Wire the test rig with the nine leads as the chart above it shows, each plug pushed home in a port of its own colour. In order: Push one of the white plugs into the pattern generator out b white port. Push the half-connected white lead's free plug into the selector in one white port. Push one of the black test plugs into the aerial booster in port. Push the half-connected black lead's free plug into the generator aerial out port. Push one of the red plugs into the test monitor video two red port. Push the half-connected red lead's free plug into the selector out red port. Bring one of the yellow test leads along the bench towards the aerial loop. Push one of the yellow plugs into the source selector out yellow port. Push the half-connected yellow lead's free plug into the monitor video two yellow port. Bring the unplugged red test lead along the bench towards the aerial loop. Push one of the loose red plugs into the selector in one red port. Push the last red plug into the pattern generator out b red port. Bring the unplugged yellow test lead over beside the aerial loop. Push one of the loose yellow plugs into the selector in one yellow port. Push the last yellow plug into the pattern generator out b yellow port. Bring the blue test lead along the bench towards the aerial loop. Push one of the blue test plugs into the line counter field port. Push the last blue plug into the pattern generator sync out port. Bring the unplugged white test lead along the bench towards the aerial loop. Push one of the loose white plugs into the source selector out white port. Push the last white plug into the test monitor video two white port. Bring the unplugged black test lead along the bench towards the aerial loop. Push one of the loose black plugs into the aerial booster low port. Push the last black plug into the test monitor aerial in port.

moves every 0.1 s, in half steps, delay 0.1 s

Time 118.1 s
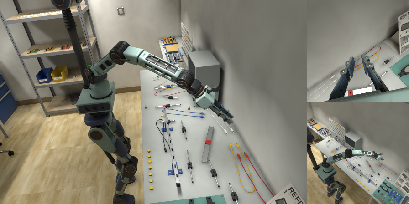C533 R572667455568570479470500405026e450593511

B517461500
B517462500
B517462500
B517462500
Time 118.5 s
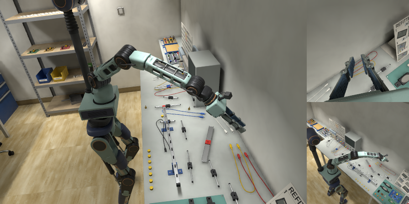C533 R580667439568570479470500405026e458593494

B516464500
B515466500
B514468499
B514469499
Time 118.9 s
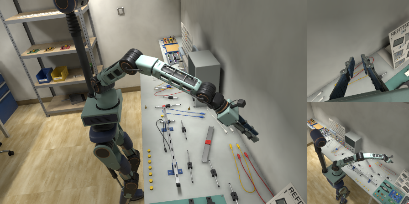C533 R588667423568570479470500405026e466593479

B514470500
B513472500
B511474500
B510475500
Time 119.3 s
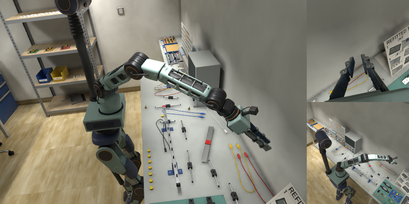C533 R595667410568570478470500405026e473593466

B510478500
B509481500
B508483500
B506485500
